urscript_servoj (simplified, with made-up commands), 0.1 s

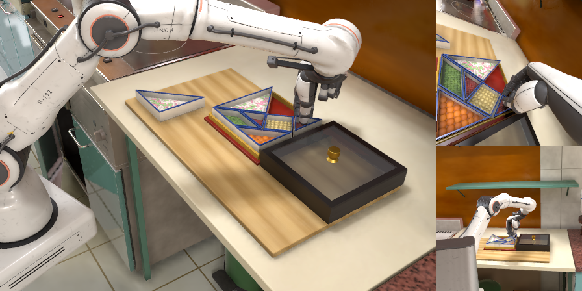R joints 43 38 67 18 82 -110, 652 -346 64, 2 6 -100, 86 51 5, 0, tips 20 57 176, 34 76 177, 8 76 178, -14 61 80, -31 59 72. Torso joints 453. Base. Camera -262 -807 709, 63 50 -59, 62 -78 1
servoj([0.7483, 0.6692, 1.1719, 0.3192, 1.4334, -1.9142])
rq_move(255)
set_thumb([0.020, 0.057, 0.176])
set_index([0.034, 0.076, 0.177])
set_middle([0.008, 0.076, 0.178])
set_ring([-0.014, 0.061, 0.080])
set_little([-0.031, 0.059, 0.072])
set_torso([0.453])
set_base([0.000, 0.000, 0.0000])

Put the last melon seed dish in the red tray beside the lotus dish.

servoj([0.7487, 0.6689, 1.1770, 0.3223, 1.4284, -1.9167])
set_thumb([0.021, 0.077, 0.169])
set_index([0.032, 0.066, 0.173])
set_middle([0.008, 0.065, 0.173])
set_little([-0.030, 0.058, 0.073])
